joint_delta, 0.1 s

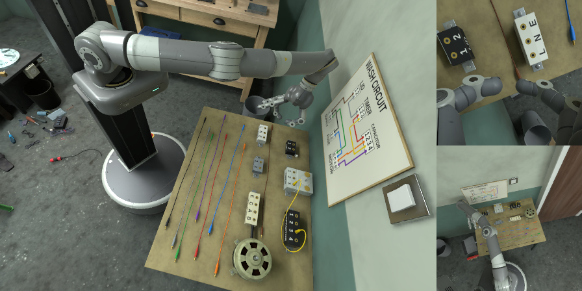R joints -29 82 66 43 148 -120 101, 558 479 86, -1 -31 -95, -99 -13 5, 17, tips 0 -21 158, 30 122 160, 0 19 160, -30 125 157. Torso joints 776. Base. Camera 706 -200 760, -31 45 -84, 71 70 11

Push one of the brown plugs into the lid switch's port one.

R522500508542490579545499t500500500i500504496m500500500r500500500
